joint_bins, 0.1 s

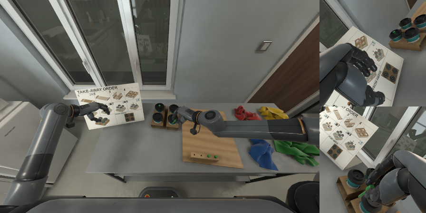R joints 61 81 -101 123 -29 -16 119, 483 -97 204, 15 31 -94, 81 51 30, 4, tips 16 36 124, 24 58 126, 6 56 124, -14 43 56. L joints -5 38 14 114 72 -72 -32, 507 341 204, 13 -21 -97, -77 60 -23, 44, tips 17 -17 124, 26 -77 124, 6 -77 124, -15 -77 121. Torso joints 812. Base. Head 0 49. Camera 128 -1 724, 66 0 -75, 0 -100 0

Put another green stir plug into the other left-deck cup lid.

153 109 111 117 156 127 116 0 128 128 128 128 128 128 128 128 128 128 128 128 128 128 128 128 128 128 128 116 128 128 128 128 128 128 128 128 128 128 128 128 128 128 128 128 128 128
